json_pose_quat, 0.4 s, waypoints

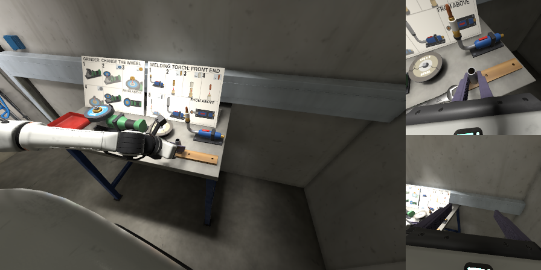R 405 -245 467, 88 37 -29, 37 -93 -9, 128. L 477 301 47, 68 -5 -73, -7 -100 0, 24. Base. Head 25 43. Camera 145 35 510, 66 31 -69, 42 -91 0
{"right": {"position": [0.405, -0.245, 0.467], "rotation": [0.145, -0.794, -0.125, -0.578], "gripper": 0.128}, "left": {"position": [0.477, 0.301, 0.047], "rotation": [0.013, 0.930, -0.032, 0.366], "gripper": 0.024}, "base": [0.000, 0.000, 0.000], "head": [0.434, 0.758]}

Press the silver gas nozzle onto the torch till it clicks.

{"right": {"position": [0.405, -0.245, 0.468]}, "left": {"position": [0.484, 0.302, 0.191], "rotation": [0.013, 0.930, -0.033, 0.367], "gripper": 0.000}, "head": [0.433, 0.757]}
